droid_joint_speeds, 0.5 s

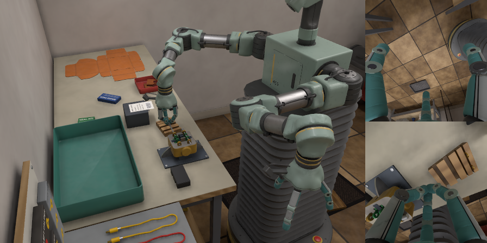R joints 92 47 -99 102 -121 98 2, 509 -251 92, 0 0 -100, -92 -39 0, 0, tips 0 -3 145, 6 4 147, -3 6 146. L joints 88 -9 69 105 32 142 119, 425 459 218, 0 0 -100, 0 -100 0, 142, tips 0 82 147, 71 -41 147, -71 -41 147. Torso joints 343. Base. Camera 942 894 903, -34 -76 -55, -90 43 -4

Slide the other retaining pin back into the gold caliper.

[-0.01, -0.14, 0.02, -0.02, -0.01, 0.02, 0.11, 0.57, 0.000, 0.000, 0.000, 0.000, 0.000, 0.000, 0.000, 0.000, 0.000, 0.00, 0.00, 0.00, 0.00, 0.00, 0.00, 0.00, 0.00, 0.000, 0.000, 0.000, 0.000, 0.000, 0.000, 0.000, 0.000, 0.000, 0.000, 0.000, 0.000, 0.000]
